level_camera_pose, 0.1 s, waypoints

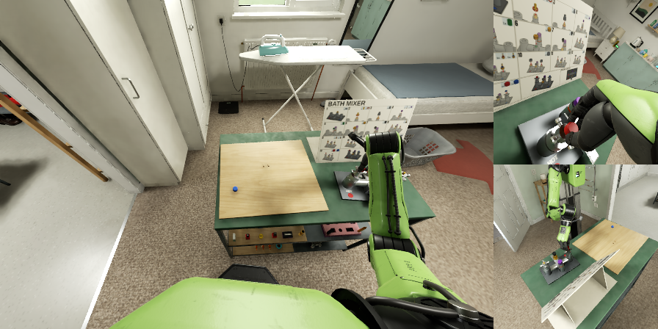R 463 526 384, 0 100 0, 89 0 46, 13, tips 14 31 125, 23 60 126, 6 58 125, -10 44 55. Base. Camera 674, 0 80 60, 100 0 0
R616632346500600500589500546013t500500500i500500500m500500500r500500500 B500500500

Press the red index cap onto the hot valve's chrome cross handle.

R616633346500600500589500546000t503525491i498485494m500491496
